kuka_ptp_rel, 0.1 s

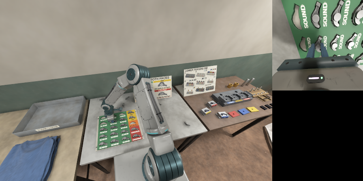R joints -1 53 36 111 -54 36 -16, 471 227 28, -1 -1 -100, -100 1 1, 19. Torso joints 571. Base. Camera 4 130 787, 71 -18 -68, -24 -97 0

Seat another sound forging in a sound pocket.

PTP_REL {A1 -0.06, A2 0.05, A3 -0.04, A4 -0.04, A5 -0.04, A6 -0.04, A7 0.04}
GRIP(42.4)
